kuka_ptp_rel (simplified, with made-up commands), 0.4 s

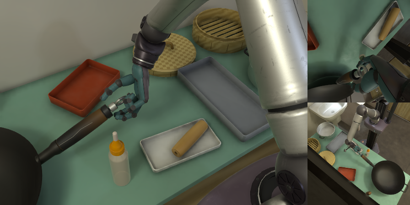R joints 7 49 5 92 34 63 80, 512 129 1038, 0 94 -34, -42 -31 -85, 51, tips 15 14 125, 24 79 125, 6 80 125, -10 40 66, -22 39 59. Torso joints 839. Base. Camera 13 307 1620, 57 -36 -74, -52 -85 1

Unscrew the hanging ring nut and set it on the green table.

PTP_REL {A1 -0.25, A2 9.04, A3 -2.24, A4 -11.80, A5 2.88, A6 20.52, A7 22.79}
GRIP(38.0)
SET_thumb({thumb_x 0.1, thumb_y 2.8, thumb_z 0.0})
SET_index({index_x 0.0, index_y -5.5, index_z 0.0})
SET_middle({middle_x -0.2, middle_y -4.0, middle_z 0.0})
